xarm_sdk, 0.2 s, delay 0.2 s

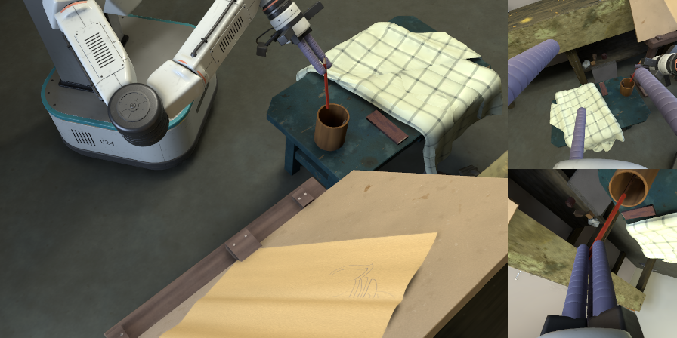R 652 -220 619, 70 -29 -65, -57 33 -76, 9. L 624 82 858, 66 -68 -31, -71 -70 2, 116. Camera 723 -1061 1463, -15 53 -83, 97 25 -2
right.set_servo_cartesian([652.1, -220.2, 619.2, -130.8, 3.5, -115.8])
right.set_gripper_position(66)
left.set_servo_cartesian([623.6, 82.0, 858.3, 176.3, -72.1, -41.8])
left.set_gripper_position(850)

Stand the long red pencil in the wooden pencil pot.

right.set_servo_cartesian([651.5, -221.2, 594.3, -130.8, 3.5, -115.8])
right.set_gripper_position(2)
left.set_servo_cartesian([623.7, 82.0, 858.2, 176.5, -72.1, -41.9])
